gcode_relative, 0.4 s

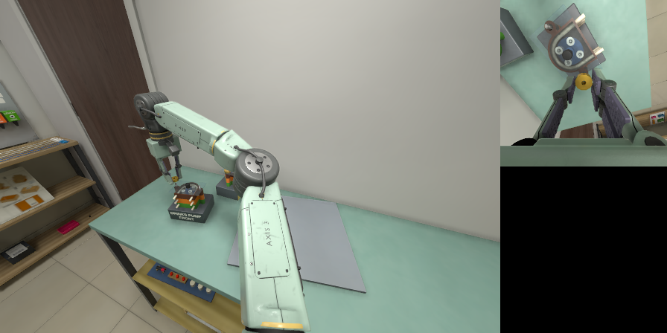R 599 478 971, 0 0 -100, -93 37 0, 26. Base. Camera 240 34 1313, 79 32 -52, 37 -93 0

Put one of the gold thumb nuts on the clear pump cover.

G91 G1 X-0.4 Y0.5 Z-2.0 A0.0 B0.0 C0.6 S17.8
